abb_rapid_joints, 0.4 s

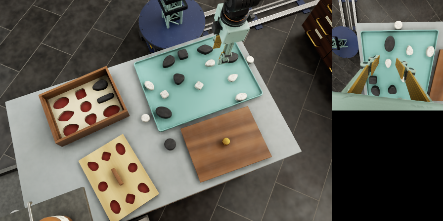R joints 5 38 115 -2 30 96, 708 -64 86, -3 -2 -100, 99 -15 -3, 66. Torso joints 155. Camera 1200 -471 1083, -31 10 -94, 35 94 -2
MoveAbsJ [4.8,37.7,114.5,-2.2,29.6,95.9], vmax, fine, tool0;
g_MoveTo 65.9;
Set_torso [155.0];

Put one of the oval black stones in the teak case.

MoveAbsJ [0.5,38.4,115.6,0.3,26.1,99.8], vmax, fine, tool0;
